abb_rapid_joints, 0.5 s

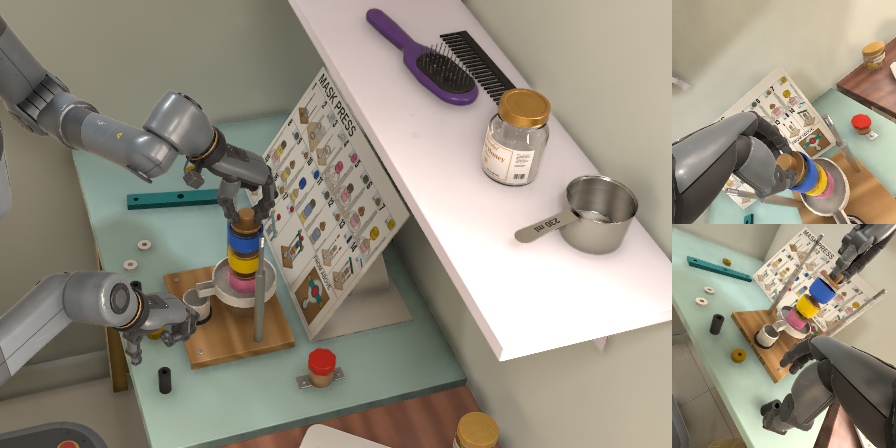R joints -29 45 -43 131 -9 -46 33, 308 -139 81, 0 0 -100, 91 42 0, 69, tips 16 4 124, 27 89 125, 6 89 125, -13 40 67. L joints 21 13 -54 112 -8 -95 61, 479 -31 222, 0 0 -100, -100 0 0, 20, tips 17 -28 123, 25 -64 125, 6 -65 124, -14 -42 57. Torso joints 763. Base. Camera 139 -1202 1350, 29 67 -68, 94 -32 8
T_ROB_R: MoveAbsJ [-28.5,45.1,-42.7,130.7,-9.4,-45.5,33.1], vmax, fine, tool0;
T_ROB_R: g_MoveTo 68.5;
T_ROB_R: Set_thumb [16.3,4.0,123.7];
T_ROB_R: Set_index [27.4,88.8,124.8];
T_ROB_R: Set_middle [5.6,89.3,124.8];
T_ROB_R: Set_ring [-13.1,40.3,66.6];
T_ROB_L: MoveAbsJ [21.3,12.8,-54.2,112.3,-7.6,-94.7,60.5], vmax, fine, tool0;
T_ROB_L: g_MoveTo 19.9;
T_ROB_L: Set_thumb [17.0,-27.9,122.9];
T_ROB_L: Set_index [25.0,-63.9,124.5];
T_ROB_L: Set_middle [5.6,-64.9,124.3];
T_ROB_L: Set_ring [-13.5,-42.3,56.9];
Set_torso [762.7];
Set_base [0.0,0.0,0.0];

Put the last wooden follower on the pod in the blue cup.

T_ROB_R: g_MoveTo 68.9;
T_ROB_R: Set_thumb [16.5,3.8,123.7];
T_ROB_R: Set_index [27.8,88.1,124.8];
T_ROB_R: Set_middle [5.6,89.0,124.8];
T_ROB_R: Set_ring [-13.4,40.8,66.2];
T_ROB_L: MoveAbsJ [20.8,12.6,-53.5,111.8,-6.5,-93.9,60.4], vmax, fine, tool0;
T_ROB_L: g_MoveTo 5.4;
T_ROB_L: Set_thumb [18.8,-43.9,117.8];
T_ROB_L: Set_index [24.1,-55.3,122.1];
T_ROB_L: Set_middle [5.6,-56.3,121.2];
T_ROB_L: Set_ring [-13.3,-41.6,57.3];
